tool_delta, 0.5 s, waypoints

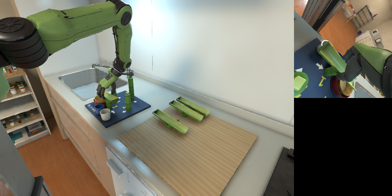R -242 422 811, -20 96 21, -75 -1 -66, 37, tips 16 20 124, 21 71 125, 4 73 125, -13 69 122. Base. Camera 532, -1 48 88, 100 3 0

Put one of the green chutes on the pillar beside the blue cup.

R498500489495500500507t500496500i500504500m500504500r500504500 B500500500
